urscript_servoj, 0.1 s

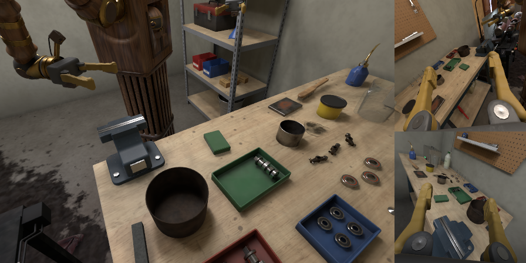R joints 164 52 -99 138 75 -107 -16, 178 -466 281, 99 10 -7, 10 -99 5, 100. L joints 129 42 28 106 43 -59 43, 441 101 351, -8 -99 -7, -99 8 -10, 100. Torso joints 535. Camera 551 -871 494, -21 73 -65, 97 25 -2
servoj([2.8612, 0.9152, -1.7208, 2.4081, 1.3145, -1.8711, -0.2848]) # right
rq_move(0) # right
servoj([2.2523, 0.7416, 0.4934, 1.8422, 0.7437, -1.0375, 0.7502]) # left
rq_move(0) # left
set_torso([0.535])

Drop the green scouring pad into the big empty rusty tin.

servoj([2.8602, 0.9104, -1.7212, 2.4106, 1.3146, -1.8708, -0.2805]) # right
servoj([2.2512, 0.7397, 0.4957, 1.8444, 0.7459, -1.0358, 0.7487]) # left
